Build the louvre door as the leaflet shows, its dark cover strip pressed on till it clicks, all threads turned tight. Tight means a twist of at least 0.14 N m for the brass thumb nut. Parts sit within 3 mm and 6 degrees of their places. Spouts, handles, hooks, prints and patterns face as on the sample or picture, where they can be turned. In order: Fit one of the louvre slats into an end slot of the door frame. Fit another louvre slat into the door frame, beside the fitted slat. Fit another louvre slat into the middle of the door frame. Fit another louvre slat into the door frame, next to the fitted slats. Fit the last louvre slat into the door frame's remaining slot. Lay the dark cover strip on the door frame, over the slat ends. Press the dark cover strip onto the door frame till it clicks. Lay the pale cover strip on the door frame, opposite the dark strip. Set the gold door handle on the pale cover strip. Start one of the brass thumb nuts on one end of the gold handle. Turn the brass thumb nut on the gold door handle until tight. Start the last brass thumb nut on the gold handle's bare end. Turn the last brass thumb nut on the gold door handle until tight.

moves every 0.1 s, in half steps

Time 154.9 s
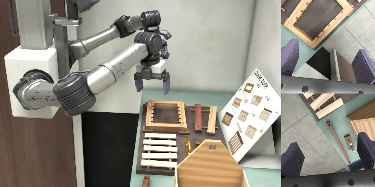C524 R514626540514599505590490458094e454605481 L520627638514598484414505449094e482608716

hold
B501500497
B502500489
B504500478
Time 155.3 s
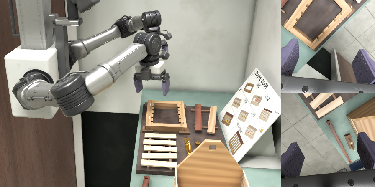C524 R513626537514599505589490456094e453605480 L522627636514598484413505451094e483608715

B506500467
B508500457
B510501447
B511502438
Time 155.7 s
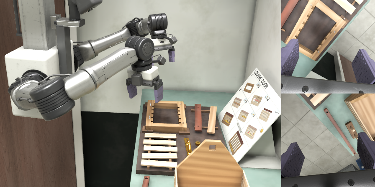C524 R506626521514599503583490444094e440605474 L527627618512598482407505463094e499608703

B512502432
B513502426
B514503423
B514504419
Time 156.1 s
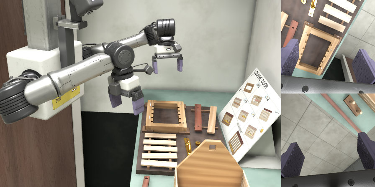C524 R492626502515599500570490430094e415605467 L532627593508598480402505482094e522608679

B513505419
B512505418
B511505421
B510506425
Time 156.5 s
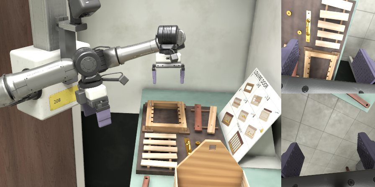C524 R467626481514599496550490414094e387605468 L529627558503598479400505508094e540608648

B509506431
B508506437
B506505445
B504504453
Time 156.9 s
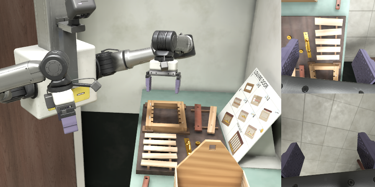C524 R447626473514599494533490406094e365605474 L522627538499598479403505526094e549608622

B503503463
B502502475
B501501486
hold
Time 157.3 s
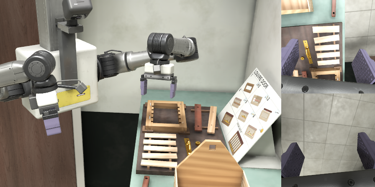C524 R439626470513599493527490404094e355605478 L518627530498598479405505532094e551608611

hold
hold
hold
hold
R500498500 L500498500
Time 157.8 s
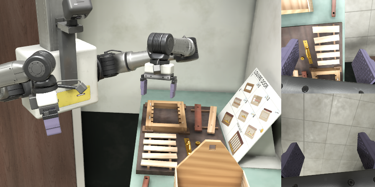C524 R439626471513599493527490404094e355605478 L518627531498598479405505532094e551608611

R500492500e500492500 L500492500e500492500
R500484500e500484500 L500484500e500484500
R500474500e500474500 L500474500e500474500
R500468500e500466500 L500468500e500466500
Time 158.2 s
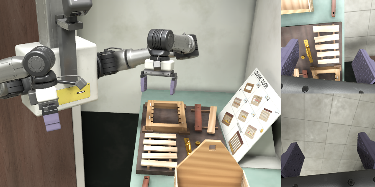C524 R439623471513599493527490404094e355602478 L518624531498598479405505532094e551605611

R500458500e500458500 L500458500e500458500
R500452500e500454500 L500452500e499454498
R500444500e503452501 L500444500e497450499
R500450500e503454501 L500450500e497454499
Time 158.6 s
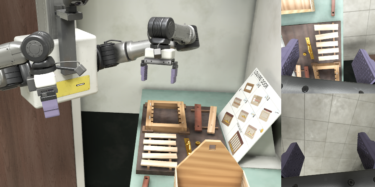C524 R439611471513599493527490404094e355592478 L518612531498598479405505532094e551595611

R500460500e500460500 L500460500e500460500
R500462500e500460500 L500462500e500462500
R500462500e500462500 L500462500e500462500
R500462500e500462500 L500462500e500462500
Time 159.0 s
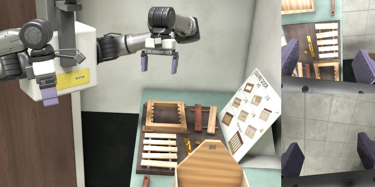C524 R439603471513599493527490404094e356584478 L518604531498598479405505532094e551587611

R500464500e499462498 L500462500e500462500
R500460500e500458500 L500460500e500458500
R500460500e500460500 L500460500e500458500
R500460500e500460500 L500460500e500460500
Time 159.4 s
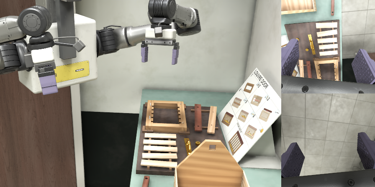C524 R439595471513599493527490404094e356575478 L518595531498598479405505532094e551578611

R500458500e500460500 L500458500e500460500
R500458500e500460500 L500458500e500460500
R500458500e500460500 L500460500e500460500
R500462500e500460500 L500462500e500460500
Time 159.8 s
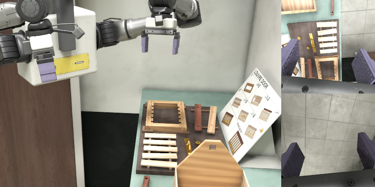C524 R439586471513599493527490404094e356567478 L518587531498598479405505532094e551569611

R500462500e500460500 L500462500e500460500
R500460500e500460500 L500460500e500460500
R500460500e500460500 L500460500e500460500
R500460500e500460500 L500460500e500460500
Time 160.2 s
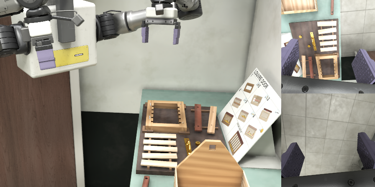C524 R439578471513599493527490404094e356558478 L518578531498598479405505532094e551561611

R500460500e500460500 L500460500e500460500
R500460500e500460500 L500460500e500460500
R500460500e500460500 L500460500e500460500
R500462500e500460500 L500460500e500460500
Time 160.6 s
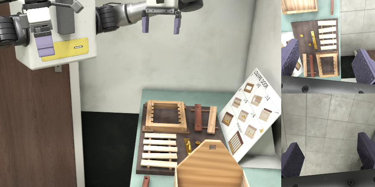C524 R439569471513599493527490404094e356550478 L518570531498598479405505532094e551552611

R500460500e500460500 L500460500e500460500
R500462500e500462500 L500462500e500462500
R500464500e500462500 L500464500e500464500
R500468500e499464498 L500468500e502464499
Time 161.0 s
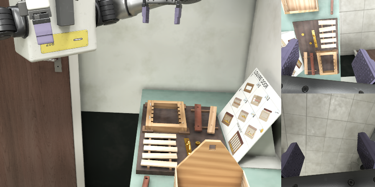C524 R439561471513599493527490404094e356542478 L518562531498598479405505532094e551544611

R500474500e497468499 L500474500e503468501
R500484500e497478499 L500484500e503478501
hold
hold
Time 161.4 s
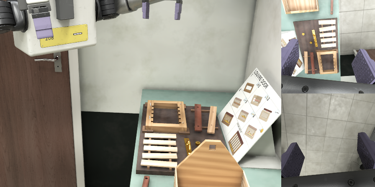C524 R439559471513599493527490404094e355537478 L518559531498598479405505532094e552540611

R500498500
hold
hold
hold
L499500498
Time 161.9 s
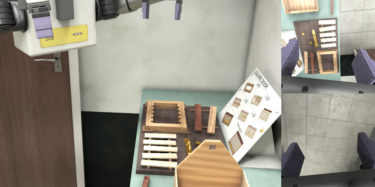C524 R439558471513599493527490404094e355537478 L518559531498598479405505532094e551540611

L497504497499502503500
L491510495499504507500
L487516494496506512500e504508505
L482520492495506515500e505508507
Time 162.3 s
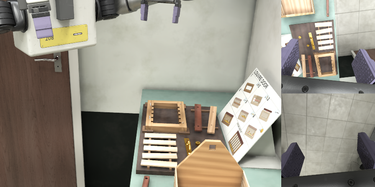C524 R439558471513599493527490404094e355537478 L516562529491597477406500535094e552541611

L477524492492508518500e505512507
L471528488492508523500e507520506
L469532487491508525500e509526507
L466532486488510529500e510528509
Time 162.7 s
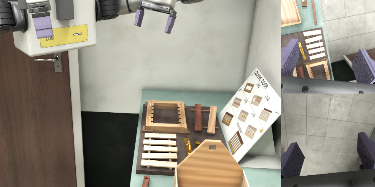C524 R439558471513599493527490404094e355537478 L510568527474592472410487541094e553545612

L462532487487508533500e509526512
L460532486484506536500e510530513
L460530486483504539500e510534513
L460526486482502542500e510538515
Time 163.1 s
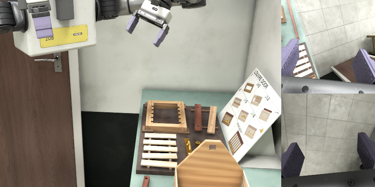C524 R439558471513599493527490404094e355537478 L501574524450578464418469547094e555551615

L462524485481498544500e509536518
L467522483481492544500e509540518
L474520483482486546500e508538520
L482518481480482547500e509538527
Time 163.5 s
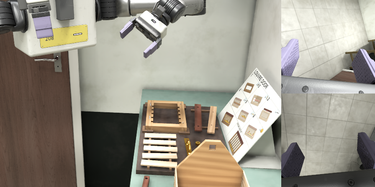C524 R439558471513599493527490404094e355537478 L495579520431552450428450547094e557559618

L494520481481476544500e508544525
L505520481483468543500e509546527
L516524481485462543500e506540530
L530536484488458539500e505544533
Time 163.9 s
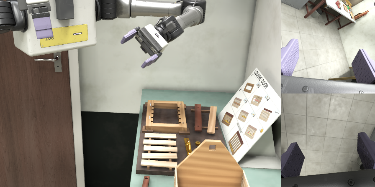C524 R439559471513599493527490404094e355537478 L497584516434523429436434538094e558568624

L544540487492452533500e503542533
L553552492497448531500
L561562501502444527500e501532534
L569576511506440521500e499534535
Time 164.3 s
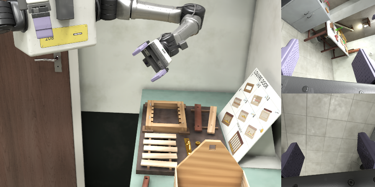C524 R439559471513599493527490404094e355537478 L508596515462511408441421515094e559576631

L575588521513438516500e497536536
L574596535518440512500e496530534
L573604548525440509500e496528534
L570606562530442505500e494526535
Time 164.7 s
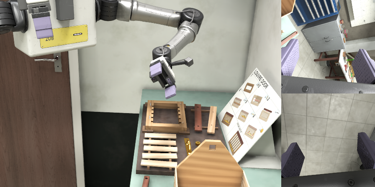C524 R439558471513599493527490404094e355537478 L524617524503524403450417478094e558583638

L563610576535444501500e494524533
L555610590538448498500e494520533
L547604602542452496500e494518535
L539596607545456495500e493520531
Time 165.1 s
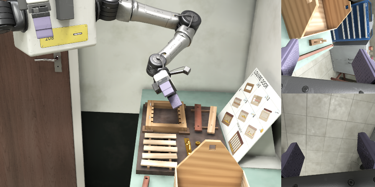C524 R439558471513599493527490404094e355537478 L535639544537549421464429439094e556587646

L530588613546460492500e494516528
L522576614546464492500e493514526
L516564614545470493500e493510525
L510554610543474494500e494508522
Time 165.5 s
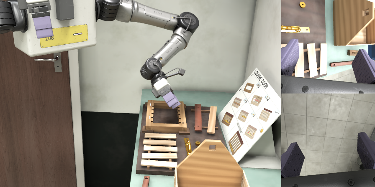C524 R439558471513599493527490404094e355537478 L539655568556568452479456413094e555590652

L506544605543476494500e493510520
L500534597540480493500e494510517
L498526587536484494500
L498518576531486496500
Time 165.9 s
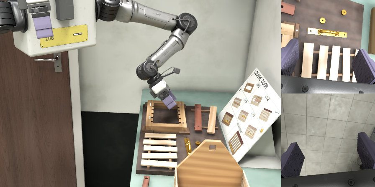C524 R439558471513599493527490404094e355537478 L539662589563575481491483402094e554592656

L497512564526490496500
L497508551523492497500
L497506540516494498500
L498504527512496497500
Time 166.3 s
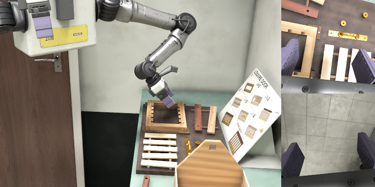C524 R439558471513599493527490404094e355537478 L538663599565575495496498400094e553592659

L498502516
hold
hold
hold
L500512494501500502460
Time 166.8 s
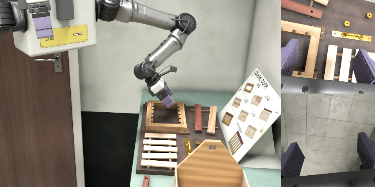C524 R439558471513599493527490404094e355537478 L538663600566575497496500400094e553593659

L500528489501500502460
L498546484501500504460
L497560482500500504500
L498568479500500506460
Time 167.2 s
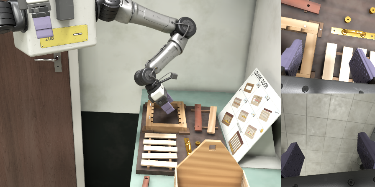C524 R439558471513599493527490404094e355537478 L537672597564577498496500400079e552597654

L499570477500500506463
L499568477500500506500
L498564479
L498550486501500504500
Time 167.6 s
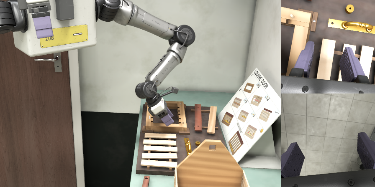C524 R439558471513599493527490404094e355537478 L537687593561579498496500400043e551605648

L498532490
L500516494
L499504498498500501500
hold
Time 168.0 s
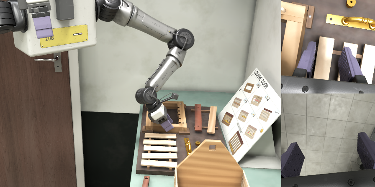C524 R439558471513599493527490404094e355537478 L537691591560580498496500400042e550607645

hold
L500514500
L500530500
L499538503
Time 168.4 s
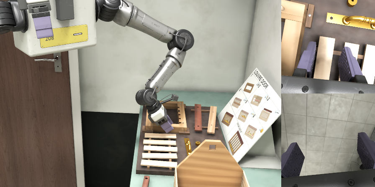C524 R439558471513599493527490404094e355537478 L537694591560580498497500400042e549609645

L499540503e493516483
L500534500
L501526497
L500516500
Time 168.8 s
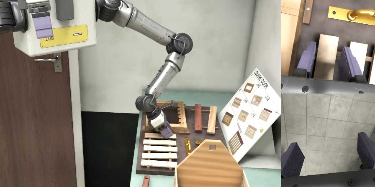C524 R439558471513599493527490404094e355537478 L537701591560580498497500400042e548612642

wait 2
L500498500500500500460
L501500502500500500460
L500500500500500500460
hold
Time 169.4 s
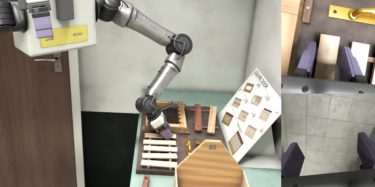C524 R439558471513599493527490404094e355537478 L537702591560580498497500400042e547612642

hold
hold
hold
hold
L500500500500500500462
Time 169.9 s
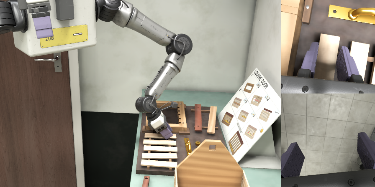C524 R439558471513599493527490404094e355537478 L537702591560580498497500400034e547612642

hold
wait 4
L501482502
L501462502
L501440504496500500500
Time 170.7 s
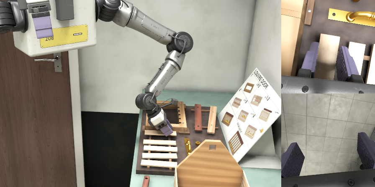C524 R439558471513599493527490404094e355537478 L537697592560580498496500400034e548610643

L505430507489500500500
L509446516479500502500
L512470523468500502500
L511488528462502502500
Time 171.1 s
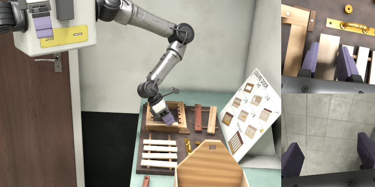C524 R439558471513599493527490404094e355537478 L539687595559579484497482402034e550603654

L512496530460502501500
L514498529460502503500
L514498529460502503500
L514498529462502502500
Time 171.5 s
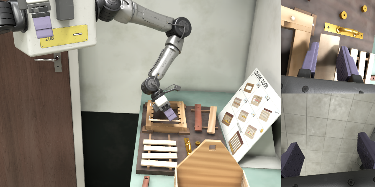C524 R439558471513599493527490404094e355537478 L542687601558572461496455411034e548598668

L512500530462500502500
L514498529460500503500
L514500529462502502500
L510514526474502500500
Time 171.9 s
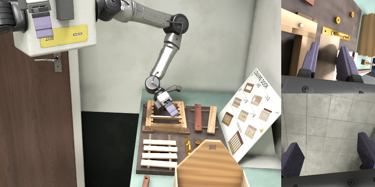C524 R439558471513599493527490404094e355537478 L544687608556559443496433426034e546595676

L504530520485500500500
L501532519
L502526521
L502514516
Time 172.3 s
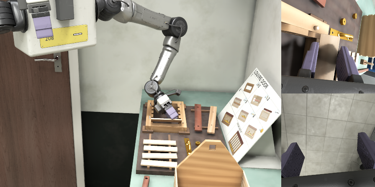C524 R439558471513599493527490404094e355537478 L545693612557557440496429429034e545598676

hold
hold
hold
L501508508e502500495
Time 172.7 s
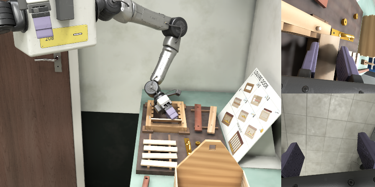C524 R439558471513599493527490404094e355537478 L545693612557557440496429429034e544598676

L502516516
L502522521
L501524523
L501522523
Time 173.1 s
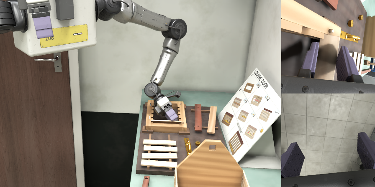C524 R439558471513599493527490404094e355537478 L545698617557557440496429429034e544600676

L499518520501500502510
L501510513501500502504
hold
hold
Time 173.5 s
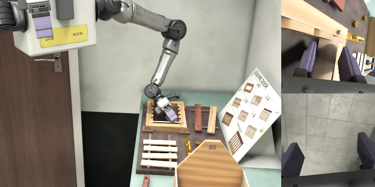C524 R439558471513599493527490404094e355537478 L545699619556557440496430429044e544601676

hold
hold
hold
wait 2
L500502500506500498500
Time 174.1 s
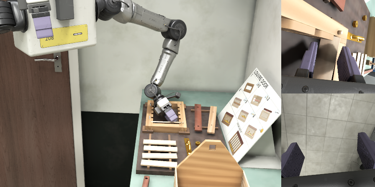C524 R439558471513599493527490404094e355537478 L545700619556558441496430429038e544601676

L501502502513500499500
L500504504523500499500
L501504508532500498500
L500498506532500498500
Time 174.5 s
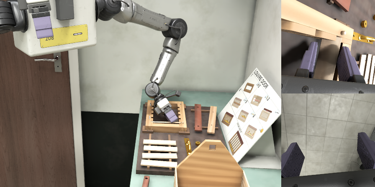C524 R439558471513599493527490404094e355537478 L545700620557566452495444417038e544599675

L500486506529500497500
L499466503529500497500
L499450492529500497504
L494450468528500500500
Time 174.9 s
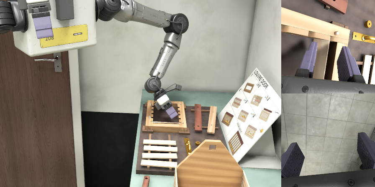C524 R439558471513599493527490404094e355537478 L545692619558574467495463407038e546594676

L488462444526500500500
L481476421525500498500e519522441
L478484408523500499500e519534419
L476486402523500499500e517538407
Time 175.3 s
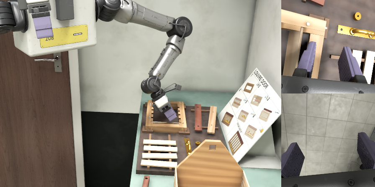C524 R439558471513599493527490404094e355537478 L541687603558579481495480402042e549597666

L476486404523500499500
L476488404522500500500
L477490406522498500500
L482506423517498500500
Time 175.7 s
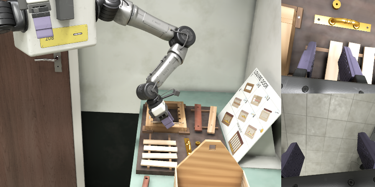C524 R439558471513599493527490404094e355537478 L537685583558581494495496400042e551605645

L487522445513500499500
L493532473
L498530490502500499500
L500518500
